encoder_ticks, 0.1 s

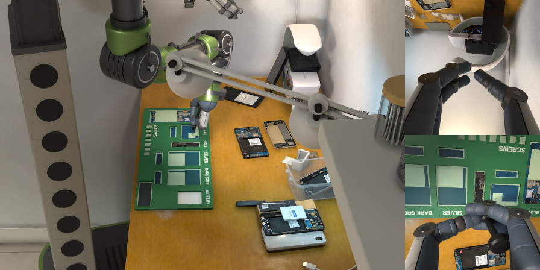R joints -40 -9 89 -15 -112 -50, 258 -62 85, -23 14 -96, 14 98 11, 0, tips 0 4 125, 12 -1 128, -12 4 128. L joints -18 -31 128 -46 -57 -61, 438 165 302, 71 -29 -64, 35 94 -4, 4, tips 0 11 146, 12 -10 147, -12 -10 147. Torso joints 792. Base. Camera -116 -1398 1054, 23 78 -58, 96 -28 0
1598,1945,3056,1881,772,1482,0,0,4,125,12,-1,128,-12,4,128,1841,1693,3507,1527,1403,1360,4,0,11,146,12,-10,147,-12,-10,147,792,0,0,2048

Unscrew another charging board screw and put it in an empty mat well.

1707,1933,3082,2002,766,1749,0,0,18,112,12,-15,119,-12,-7,121,1841,1693,3507,1527,1403,1359,5,0,12,146,12,-11,147,-12,-10,146,792,0,0,2048
